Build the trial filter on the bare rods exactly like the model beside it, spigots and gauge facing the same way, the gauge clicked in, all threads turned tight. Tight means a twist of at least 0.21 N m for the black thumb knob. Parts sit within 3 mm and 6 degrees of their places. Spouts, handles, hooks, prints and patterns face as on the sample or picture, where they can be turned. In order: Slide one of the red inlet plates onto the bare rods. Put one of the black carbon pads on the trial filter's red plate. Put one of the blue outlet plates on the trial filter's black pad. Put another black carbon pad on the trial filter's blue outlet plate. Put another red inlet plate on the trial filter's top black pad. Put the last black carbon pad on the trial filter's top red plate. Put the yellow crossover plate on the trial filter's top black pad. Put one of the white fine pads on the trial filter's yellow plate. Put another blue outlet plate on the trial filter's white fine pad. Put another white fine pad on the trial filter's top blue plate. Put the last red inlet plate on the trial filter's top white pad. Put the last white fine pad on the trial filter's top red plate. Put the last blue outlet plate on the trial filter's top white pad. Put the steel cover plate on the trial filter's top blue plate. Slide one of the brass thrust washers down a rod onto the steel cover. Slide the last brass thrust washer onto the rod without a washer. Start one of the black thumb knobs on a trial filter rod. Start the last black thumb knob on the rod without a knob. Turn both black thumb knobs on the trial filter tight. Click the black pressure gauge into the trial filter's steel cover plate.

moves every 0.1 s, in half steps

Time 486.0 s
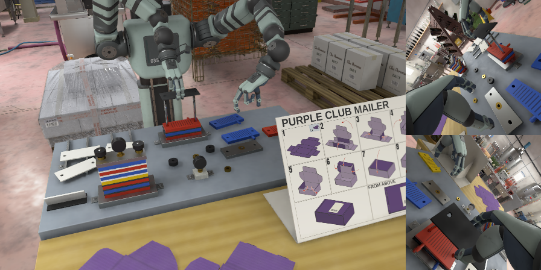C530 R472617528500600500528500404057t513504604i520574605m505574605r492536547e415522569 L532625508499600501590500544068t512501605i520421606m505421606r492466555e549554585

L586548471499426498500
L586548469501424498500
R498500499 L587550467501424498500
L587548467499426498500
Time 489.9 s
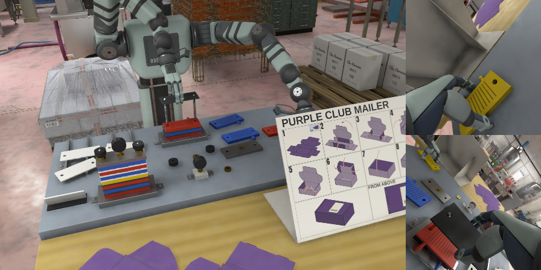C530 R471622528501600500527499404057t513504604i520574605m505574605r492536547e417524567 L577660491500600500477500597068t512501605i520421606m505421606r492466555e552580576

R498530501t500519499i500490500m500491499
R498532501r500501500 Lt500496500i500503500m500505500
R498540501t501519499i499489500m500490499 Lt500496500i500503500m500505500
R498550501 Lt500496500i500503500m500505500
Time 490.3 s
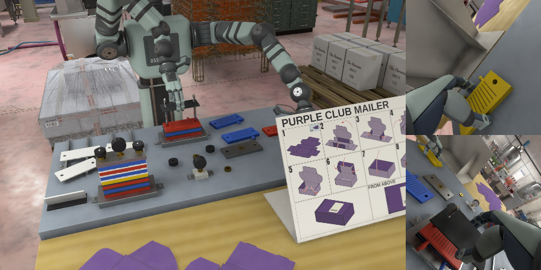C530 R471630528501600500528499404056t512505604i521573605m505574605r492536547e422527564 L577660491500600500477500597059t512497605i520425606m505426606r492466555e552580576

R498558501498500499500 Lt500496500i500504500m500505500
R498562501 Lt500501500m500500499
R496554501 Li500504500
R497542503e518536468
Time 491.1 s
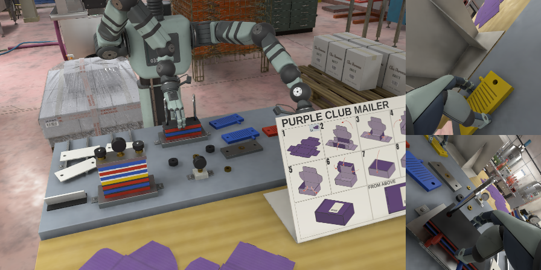C530 R471646528501600499528499404056t513504604i520573605m505573605r492537547e431538554 L577660491500600500477500597053t513494605i520428606m505428605r492466554e552580576

Lm500509499
Lt500483498i499510499m500510498r500500498
Rt501515499i499493500m500494499 L498494501r500500498
Rt500505500i500498500m500498500 L497476503i499509500r500500498
R498498501t500499500i500501500m500501500 L495452503500502500500r500500498
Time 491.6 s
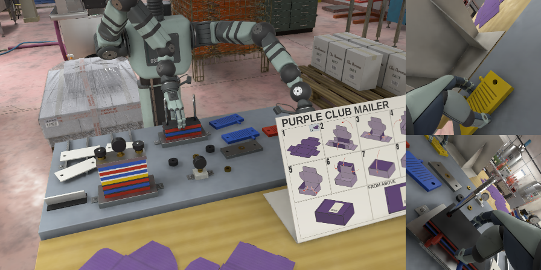C530 R471646528501600499528499404057t513504604i520573605m505574605r492537547e431539554 L577659491500600501477499597052t512494605i520429605m506429605r492466551e552579576

L481436507500514500500e508466517
Rt500499500i500501500m500501500 L460430515500530500500r500499498
Ri500501500m500501500 L439436524500550500500
R498496501t500497500i500503500m500503500 L418446530500566500500
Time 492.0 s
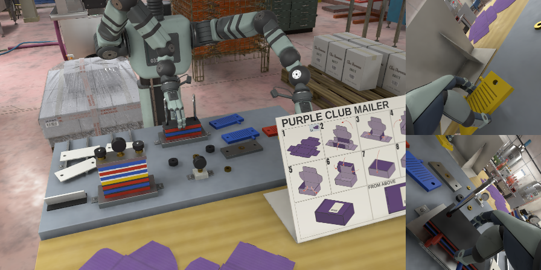C530 R471646528501600499528499404061t513502604i520575605m505575605r492537547e431538554 L570645493500600500500500600052t512494605i520429606m506429605r492466549e555569582

R498494501t500494500i500506500m500506500r500499502 L409452534500574500500
R498490501t500495500i500506500r500499504 L407450533499576502500t501483499r500499499
R498474501r500499504 L408450531501576502500
R497452503r500499505 L407450533502576501500
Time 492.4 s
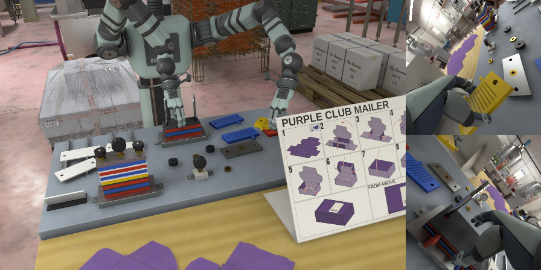C530 R471643528501600499528499404072t512497604i520581605m505581605r492535551e429536555 L550635501500600500554500584052t512494605i520429606m506429605r492465548e554560587

R497426503 L407450533500576500500
R497406503r500499503 L405450533499576502500
R495398503r500499502 L407450533500576500500
R492400500 L409450534500576500500
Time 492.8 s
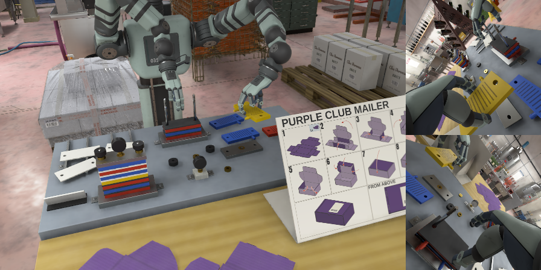C530 R470624528501600499528499404072t512496604i520582605m505581605r492534555e417526563 L530624508500600500592500540052t512494605i520429606m506429605r492464547e548553584

R463418491 L407452533500574500500
R431442480e402488494 L407454533499576502500
R413474462e397512466 L403464532500578500500
R410500445502500501500e408524458 L401472532500580500500
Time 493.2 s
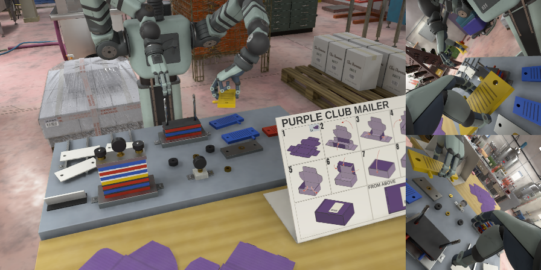C530 R458611523501600499528499404072t512496604i520582605m505581605r492534555e397523563 L510615515499600500598501482052t512494605i520429606m506429605r492464547e538547579

R412520437 L401486533500580500500
R416532438 L402498536500580500500
R414540444 L404504537500580500500
R410546451 L406504535500578500500
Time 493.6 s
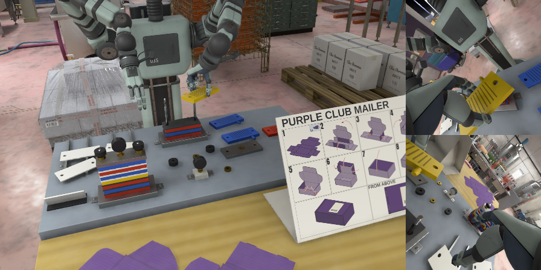C530 R439618509501600500528500404072t512496604i520582605m505581605r492534555e379530556 L488614523499600500569501428052t512494605i520429606m506429605r492464547e521545571

R405550460 L416504532500568500500
R401550467 L432504526500556500500
R400548477499500502500e409562498 L455502520500540500500
R401548488 L473500515500524500500
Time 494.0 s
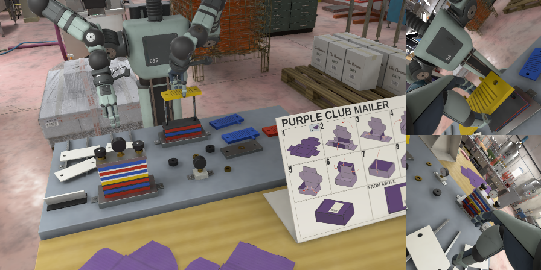C530 R417629501501600500528500404072t512496604i520582605m505581605r492534555e360542554 L473615528499600501531501405052t512494605i520429606m506429605r492464547e506545568

R403548497 L488500507499512502500
R407546504 L499498504
R413546512499502502500 L503498503
R422546519
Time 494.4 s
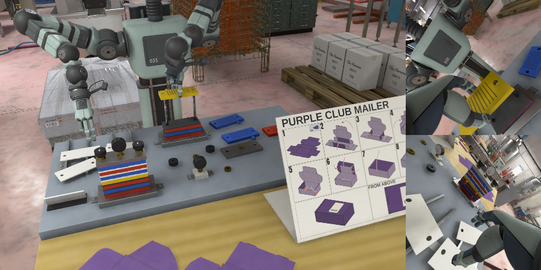C530 R396640502500600501527501404072t512496604i520582605m505581605r492534555e340558562 L471615529499600501526501403052t512494605i520429606m506429605r492464547e505545567

R446536515e456554537
R466524509500498500500e511462512 Le493498502
R471518506e535422500 Lt502482499m499509499r500499499
R474512505e523458498 L505498504498500499500
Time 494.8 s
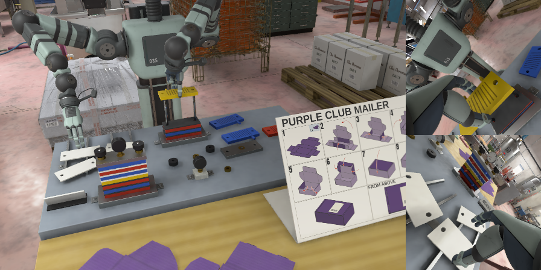C530 R386647504500600501527501404072t512496604i520582605m505581605r492534555e338556567 L471615529499600501526501404052t512494605i520429606m505429605r492464547e504544568

R477512500e506492500
R482508499
hold
hold
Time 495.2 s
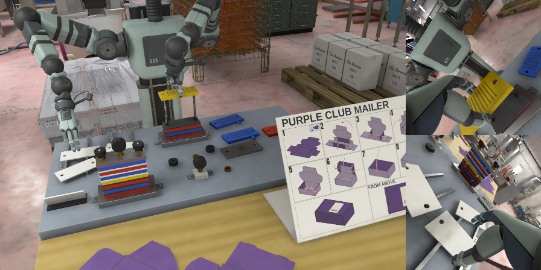C530 R382649503500600501527501404072t512496604i520582605m505581605r492534555e338555568 L471615529499600500526500404052t513494605i519429606m505429605r492463546e504544568

hold
hold
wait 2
Lt500482498
hold
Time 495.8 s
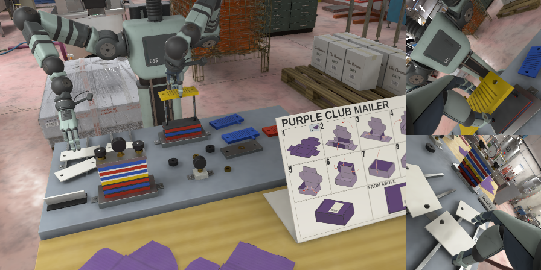C530 R382649504500600501527501404072t512496604i520582605m505581605r492534555e338555568 L471615529499600500526500404052t513494605i519429606m505429605r492463546e504544568

R503496503 L503500505
L505500506
hold
R501498502
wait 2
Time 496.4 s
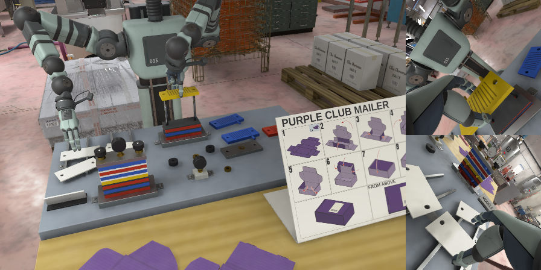C530 R383649504500600501527501404072t512496604i520582605m505581605r492534555e339555567 L472616529499600500526500404052t513494605i519429606m505429605r492463546e504544568

R501506502e508498488
R501520502499502502500e513498477 L503502505t499483498
R499532502e515502469 L503506505499502502500
R499536502e515506469 L503508505
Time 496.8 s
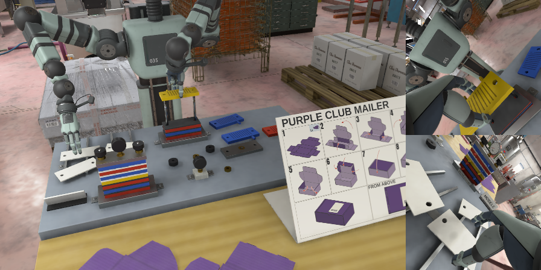C530 R383653504499600501526501404072t512496604i520582605m505581605r492534555e341554564 L472616530499600500526500403052t512494604i519429606m505429605r492463546e504544568

R499532502e512510474 L501508502500500500500
R501522502 L501506502
R501510502 L501504504
R501504502 L501504504
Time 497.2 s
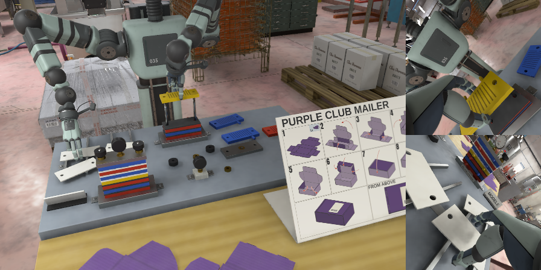C530 R382659504499600501526501404072t512496604i520582605m505581605r492534555e342556560 L472618530499600500526501403052t512494604i519429606m505429605r492463546e504544568

R501502502 L501504502
hold
hold
hold
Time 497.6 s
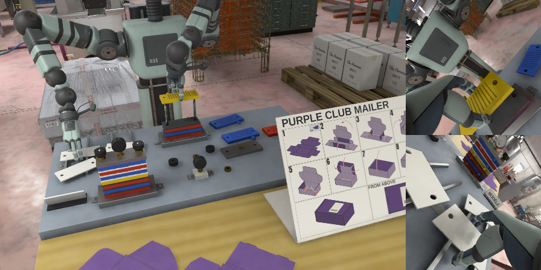C530 R382659503499600501526501404072t512496604i520582605m505581605r492534555e342557560 L472619530499600500526501403052t512494604i519429606m505429605r492463546e504545568

Rt500503500i500498500m500498500 L501510504t501484499i500507499m500508498
Rt500506500i500495500m500495500 L499522504t501486500i500506500m501507499
L499526502t501488500i500505500m500506499
Rt500506500i500495500m500495500 L501528502t501489500
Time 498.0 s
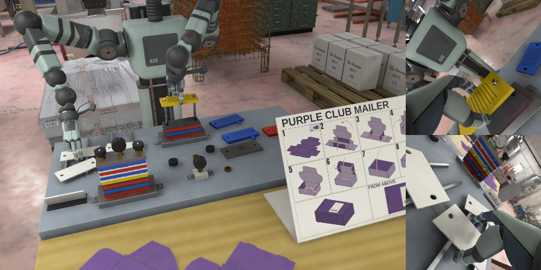C530 R382659503499600501526501404063t513501604i520577605m505577605r492534555e342557560 L472623530499600500526501403053t512495605i520429606m505429605r492463546e503546567

Rt500506500i500495500m500495500 L501534502t501490500i500504500m500505499
Rt500506500i500495500m500495500 L501544504
Rt500502500i500499500m500499500 L501566504t501491500m500504500
Rt500507500i499498500m500498499r500500499 L501584502i500503500
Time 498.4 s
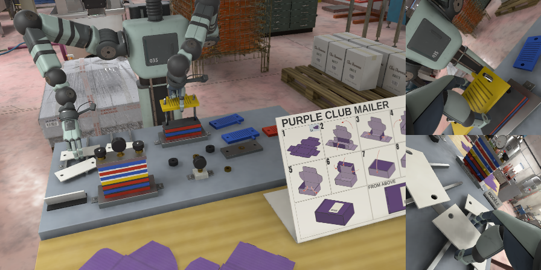C530 R382659504499600501526501404059t513503604i520574605m505575605r492534555e342557560 L471632530499600500526500403048t512493605i520432606m505433604r492463546e501550564

Rt500510500i499497500m500497499r500500497 L501566502t501491499i500503499m500503500
L501544504t500492499i500505499m500504500
Ri500495500m500495500 L500524506
Rr500500498 L500510506t500493500
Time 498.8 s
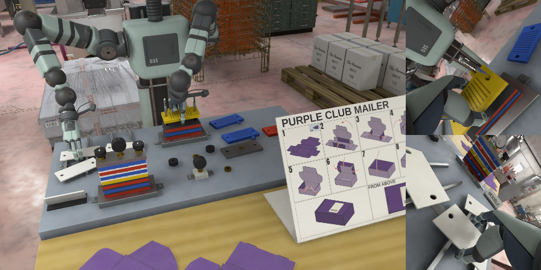C530 R382659503499600501526501404058t512505604i520575605m505575605r492534552e342557560 L472643530499600500526500403043t513490604i520434605m505436604r492463546e499555561

Rr500500498 Lt500492500r500500501
Rr500500498 L501502504
hold
Rr500501498
Lt500494500i500502500
L500498506t500498500i500501500
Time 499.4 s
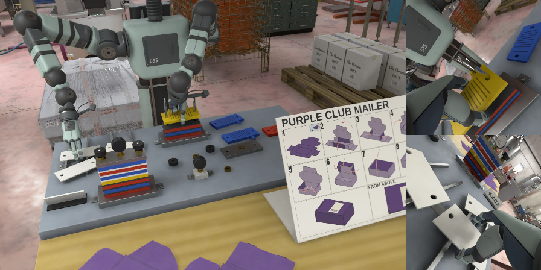C530 R382659503499600501526501404057t512505604i520574605m505575605r492535549e342557560 L472643530499600500526500403042t513490604i520434605m505437604r492464547e499555561

L500496506t500501500i500499500
Rt501509500r499501499 L501496504m500499500
Li500499500m500498500
Lt500499500i500498500
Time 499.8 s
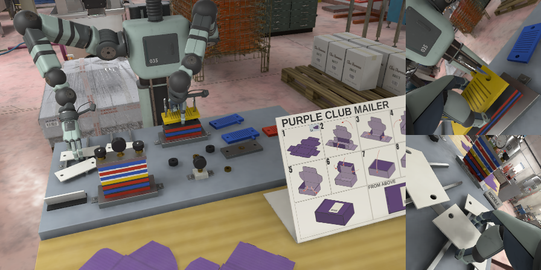C530 R382659504499600501526501404057t513505604i520574605m505575605r491535548e342557560 L472643530499600500526501403046t513493604i520433605m505436604r492463547e499555561

Lt500502500i500497500m500496500
Lt500506500i500493500m500491500r500501502
Lt500510500i500490501m500488501r500501504
Lt500509500m500489501r500501504
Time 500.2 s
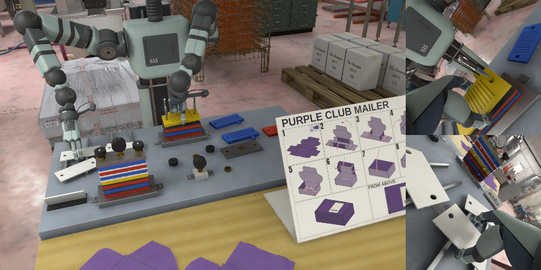C530 R382659504499600501526501404057t513505604i520574605m505575605r491536548e342557560 L471643530499600500526501403059t513498604i520426605m505428605r492464549e499555561

Lt500503500i500496500r500501504
Lt500498500r500501504
hold
Lr500501502
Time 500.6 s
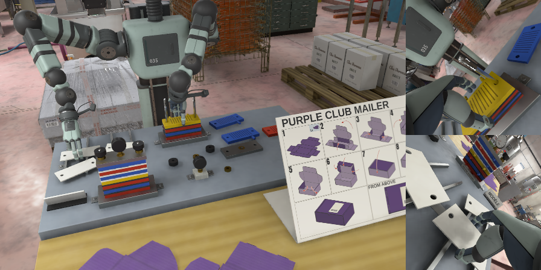C530 R382659503499600501526501404057t513505604i520574605m505575605r491536548e342557560 L472642530499600500526501403066t513500604i520422605m505421606r492466554e499555561

hold
hold
Lr500500501
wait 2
R501474502 L501474504t500501500i500499500m500499500
R503450503e519454514 L501448504
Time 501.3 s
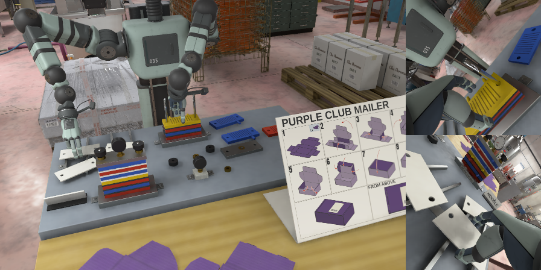C530 R382656503499600501526501404057t513505604i520574605m505575605r491536548e342555561 L471639530499600500526501403067t513500604i520421605m505421606r492466556e499554562

R519434508e531440515 L503422505
R537426509 L503404505
R557428496 L507396506
R575436485 L518400511500498500500
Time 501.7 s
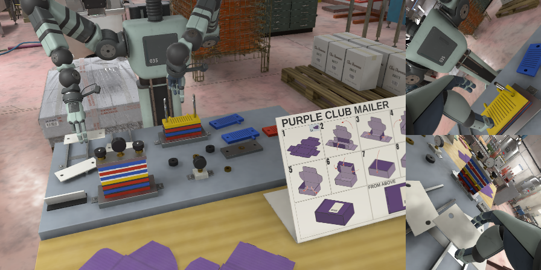C530 R392641503499600500526501404057t513505604i520574605m505575605r491536548e351542563 L472618531499600500526500403068t513501604i520421605m505420606r492466556e503545568

R589440487 L549432531500492500500
R598438493 L580466553502486501500
R603436505 L597490568502484501500
R604436516 L599508568500484500500
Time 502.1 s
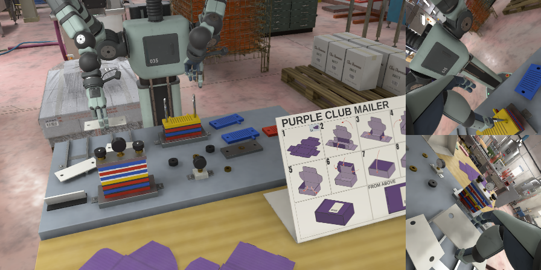C530 R414628501499600501527501404057t513505604i520574605m505575605r491536548e369530561 L490612542499600500536501407068t513501604i520421605m505420606r492466556e513534579

R603438526501500498500 L586536561500486500500
R603442534t499509500 L571562548500490500500
R602454542 L556580537501492498500
R602468551e578476525 L544588529501492498500e492522471
